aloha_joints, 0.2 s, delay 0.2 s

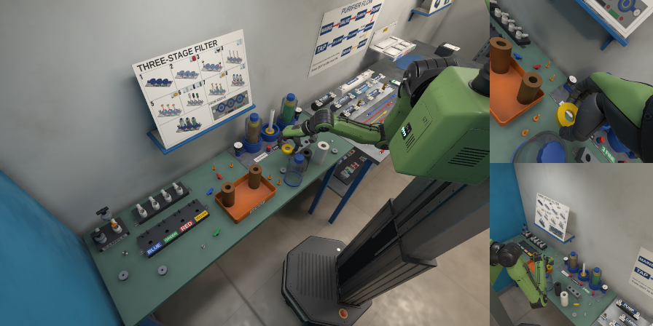R joints -15 19 127 -79 32, 392 -257 215, 0 0 -100, 93 -36 0, 44, tips 15 17 124, 24 76 125, 7 77 126, -10 42 56. Torso joints 936. Base. Camera 478 526 1010, 8 -64 -77, -99 -17 3
[-0.254, 0.333, 2.223, -1.385, 0.553, 0.46, 0.015, 0.017, 0.124, 0.024, 0.076, 0.125, 0.007, 0.077, 0.126, -0.010, 0.042, 0.056, 0.936, 0.000, 0.000, 0.000]

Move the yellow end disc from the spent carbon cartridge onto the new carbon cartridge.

[-0.253, 0.334, 2.224, -1.387, 0.554, 0.31, 0.016, 0.034, 0.121, 0.023, 0.068, 0.124, 0.006, 0.067, 0.123, -0.010, 0.042, 0.056, 0.936, -0.017, 0.002, -0.209]
